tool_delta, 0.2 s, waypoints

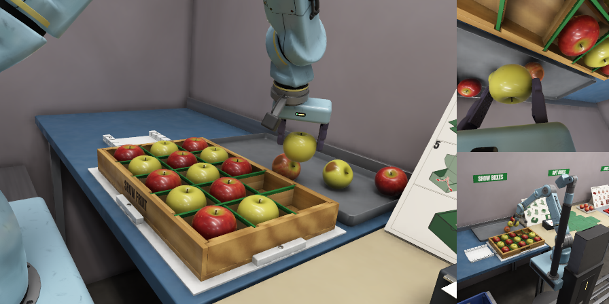R 124 174 663, 6 95 30, -97 -1 23, 64. Base. Camera 299, 2 30 95, 100 -8 0

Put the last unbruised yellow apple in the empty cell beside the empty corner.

R539535494499500495495 B500500500
